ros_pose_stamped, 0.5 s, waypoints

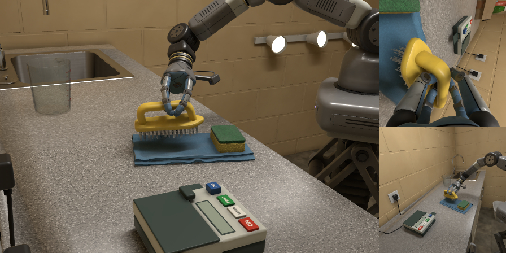R 445 343 108, -20 81 -54, 51 56 65, 11, tips 0 -7 124, 13 0 127, 0 18 128, -7 0 123. Camera 145 1172 428, 28 -88 -38, -95 -32 4
pose: {position: {x: 0.4451, y: 0.3429, z: 0.1077}, orientation: {x: -0.193, y: -0.857, z: -0.427, w: 0.215}}
gripper: {position: 0.0113}
thumb: {thumb_x: 0.0000, thumb_y: -0.0068, thumb_z: 0.1236}
index: {index_x: 0.0132, index_y: 0.0000, index_z: 0.1266}
middle: {middle_x: 0.0000, middle_y: 0.0179, middle_z: 0.1276}
ring: {ring_x: -0.0074, ring_y: 0.0000, ring_z: 0.1231}

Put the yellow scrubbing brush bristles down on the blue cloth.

pose: {position: {x: 0.4425, y: 0.3414, z: 0.0949}, orientation: {x: -0.162, y: -0.855, z: -0.435, w: 0.229}}
gripper: {position: 0.0093}
thumb: {thumb_x: 0.0000, thumb_y: -0.0054, thumb_z: 0.1230}
index: {index_x: 0.0104, index_y: 0.0000, index_z: 0.1255}
middle: {middle_x: 0.0000, middle_y: 0.0177, middle_z: 0.1275}
ring: {ring_x: -0.0007, ring_y: 0.0000, ring_z: 0.1197}
